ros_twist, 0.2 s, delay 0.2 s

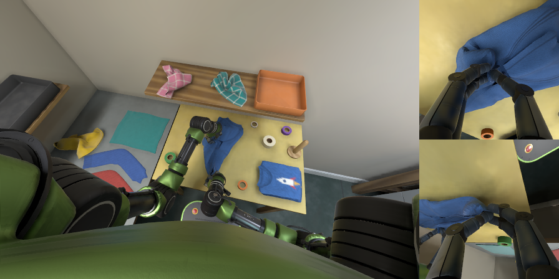R 293 26 50, 34 24 -91, -84 50 -19, 0, tips 0 -1 141, 12 6 145, -12 4 143. L 520 41 52, 4 1 -100, 57 -82 2, 0, tips 0 10 146, 12 -6 148, -12 -7 148. Base. Camera 95 8 876, 45 6 -89, 13 -99 0

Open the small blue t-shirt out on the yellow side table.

right_twist: {linear: {x: 0.000, y: 0.000, z: 0.000}, angular: {x: 0.00, y: 0.00, z: 0.00}}
right_gripper: {position: 0.000}
right_thumb: {thumb_x: 0.000, thumb_y: 0.000, thumb_z: 0.000}
right_index: {index_x: 0.000, index_y: 0.000, index_z: 0.000}
right_middle: {middle_x: 0.000, middle_y: 0.000, middle_z: 0.000}
left_twist: {linear: {x: -0.020, y: 0.022, z: 0.055}, angular: {x: -0.24, y: -0.12, z: 0.09}}
left_gripper: {position: 0.000}
left_thumb: {thumb_x: 0.000, thumb_y: 0.000, thumb_z: 0.000}
left_index: {index_x: 0.000, index_y: 0.000, index_z: 0.000}
left_middle: {middle_x: 0.000, middle_y: 0.000, middle_z: 0.000}
cmd_vel: {linear: {x: 0.000, y: 0.000}, angular: {z: 0.00}}
